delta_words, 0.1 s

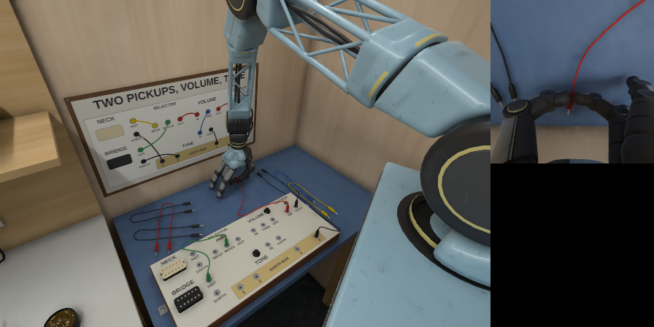R -20 695 830, -1 100 0, -83 0 -55, 2, tips 0 -15 157, 30 103 172, 0 11 159, -30 104 172. Base. Camera 724, 1 59 81, 100 -2 0

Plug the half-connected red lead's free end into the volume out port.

R down 1 tipaway 0 close 2t500508496i500494503m500487493r500494503 B500500500
